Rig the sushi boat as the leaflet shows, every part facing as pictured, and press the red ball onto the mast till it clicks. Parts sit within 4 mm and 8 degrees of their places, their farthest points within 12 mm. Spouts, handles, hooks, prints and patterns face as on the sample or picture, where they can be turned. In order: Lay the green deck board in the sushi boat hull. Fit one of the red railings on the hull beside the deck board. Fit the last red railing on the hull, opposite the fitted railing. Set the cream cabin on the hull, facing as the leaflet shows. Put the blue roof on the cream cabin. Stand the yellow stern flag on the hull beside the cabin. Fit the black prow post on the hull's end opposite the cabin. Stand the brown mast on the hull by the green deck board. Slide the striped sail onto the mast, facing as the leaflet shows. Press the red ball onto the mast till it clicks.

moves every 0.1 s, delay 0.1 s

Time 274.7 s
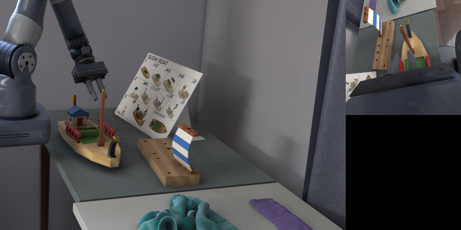C516 R451623703547572449419511442023e402505701

R519480512512486500540
R527480509511484500540
R534481504509483498540
R540483496505482497540
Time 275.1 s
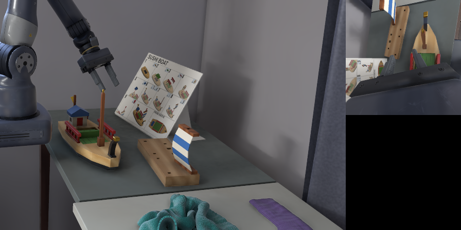C516 R459614708555579474434523429053e393500684

R545485488503481496540
R545489480500481496539
R542494475497482496500
R541497471495482495500
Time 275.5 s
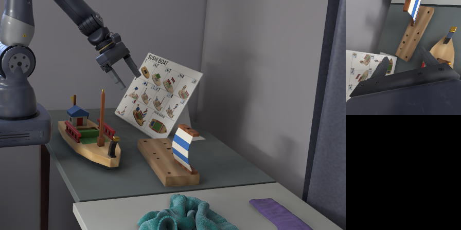C516 R477607703564577494457529415089e392500678

R538500469494482495500
R535502468494482495500
R533503468493483494500
R530505468493483494500
